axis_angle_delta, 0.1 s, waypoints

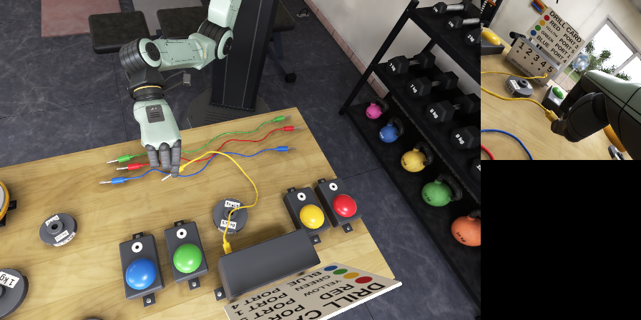R 727 -101 92, 38 12 -92, 82 42 39, 0, tips 20 42 149, 22 68 151, 8 54 77, -14 52 68. Base. Camera 1031 34 679, -52 4 -85, -12 99 12

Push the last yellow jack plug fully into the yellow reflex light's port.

position: -1.0 4.1 0.0; rotation: 0.75 -0.01 -0.66 13.9; thumb: 0.2 1.1 -0.4; index: 0.2 -1.2 -0.4; middle: 0.0 0.0 -0.1; ring: 0.0 0.0 -0.1
